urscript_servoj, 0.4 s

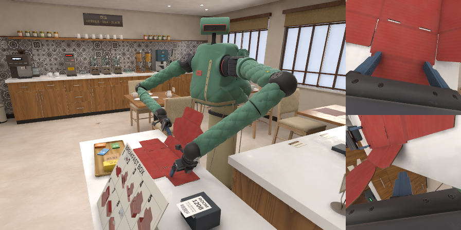R joints 39 57 -87 131 -144 25 96, 444 -40 891, 20 79 -58, -14 -56 -82, 0. L joints 88 57 -126 94 -51 46 -95, 693 351 868, -14 -53 -83, -97 25 0, 100. Torso joints 836. Base. Camera 1375 1091 1499, -62 -73 -29, -76 65 0
servoj([0.6804, 0.9919, -1.5242, 2.2910, -2.5076, 0.4294, 1.6829]) # right
rq_move(255) # right
servoj([1.5296, 0.9972, -2.1964, 1.6393, -0.8873, 0.8069, -1.6602]) # left
rq_move(23) # left
set_torso([0.836])
set_base([0.000, 0.000, 0.0000])

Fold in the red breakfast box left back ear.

servoj([0.7222, 0.9011, -1.5420, 2.1903, -2.4569, 0.4343, 1.6830]) # right
servoj([1.5175, 0.9880, -2.2032, 1.6333, -0.8978, 0.7873, -1.6587]) # left
set_base([0.000, 0.000, 0.0003])
